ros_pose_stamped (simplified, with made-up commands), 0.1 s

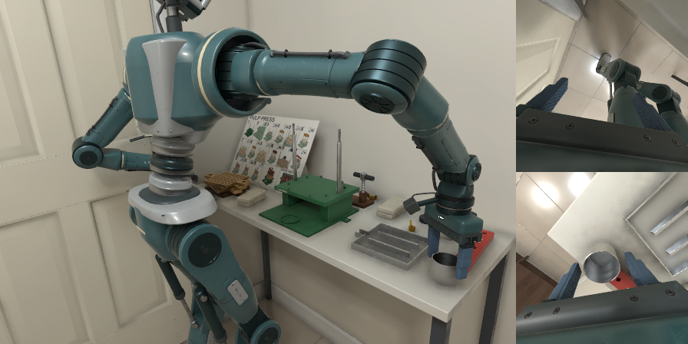R 310 -562 816, -2 0 -100, 49 87 -1, 75. L 119 270 716, -3 -11 -99, 29 -95 9, 110. Base. Camera -377 -803 1239, 59 75 -30, 77 -63 -7
right_pose: {position: {x: 0.3096, y: -0.5624, z: 0.8158}, orientation: {x: -0.253, y: -0.967, z: 0.003, w: 0.007}}
right_gripper: {position: 0.0750}
left_pose: {position: {x: 0.1193, y: 0.2698, z: 0.7158}, orientation: {x: 0.988, y: 0.145, z: -0.023, w: 0.051}}
left_gripper: {position: 0.1100}
base: {forward: 0.0000, left: 0.0000, turn_left: 0.000}

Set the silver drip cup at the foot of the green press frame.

right_pose: {position: {x: 0.3095, y: -0.5623, z: 0.8095}, orientation: {x: -0.254, y: -0.967, z: 0.003, w: 0.006}}
left_pose: {position: {x: 0.1193, y: 0.2698, z: 0.7158}, orientation: {x: 0.988, y: 0.146, z: -0.022, w: 0.051}}
base: {forward: -0.0001, left: 0.0000, turn_left: 0.000}
